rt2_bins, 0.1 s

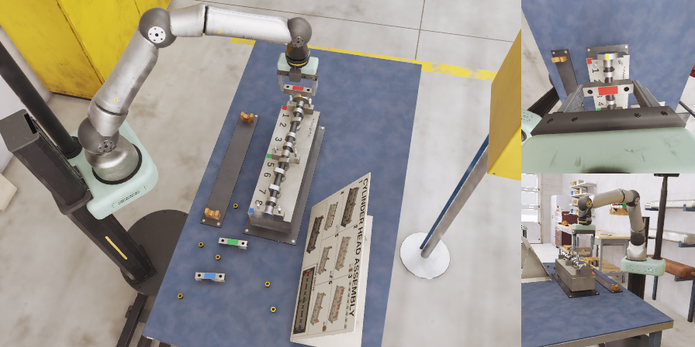R 616 -207 248, -1 -1 -100, 66 -75 0, 88. Base. Camera 64 -971 1347, 23 46 -86, 83 -55 -7

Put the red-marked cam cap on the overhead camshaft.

0 132 132 120 130 129 127 75 128 128 128
